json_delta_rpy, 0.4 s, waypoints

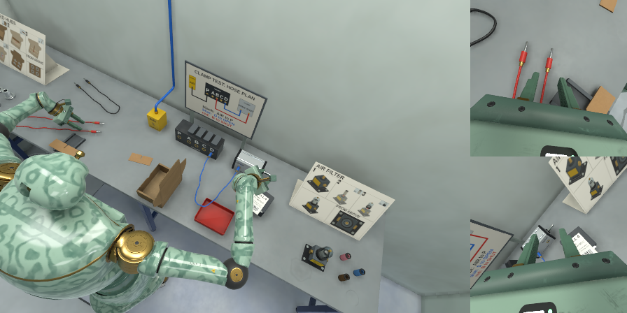R 559 -510 1175, 74 -29 -60, -55 -78 -30, 42. L 486 516 921, 26 -52 -81, -89 -46 1, 38. Base. Camera -12 -457 2064, 55 10 -83, 42 -89 17

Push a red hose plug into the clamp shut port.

{"right": {"position": {"x": 0.3, "y": -0.1, "z": -0.2}}, "left": {"position": {"x": 20.2, "y": -34.9, "z": -37.9}, "rotation": {"roll": -0.4, "pitch": -0.2, "yaw": -0.7}}}
